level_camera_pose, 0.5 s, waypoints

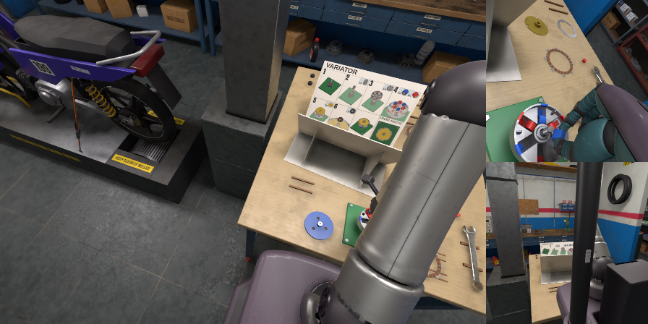R 460 761 256, 0 100 0, 96 0 29, 2, tips 15 33 124, 16 56 126, 7 44 68, -10 41 61, -21 40 55. Base. Camera 910, 0 85 53, 100 0 0
R615690314500600500596500529002t500500500i500500500m500500500r500500500l500500500 B500500500

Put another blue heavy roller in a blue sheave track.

R619693309500600500596500527000t501505499i501496499l501499501
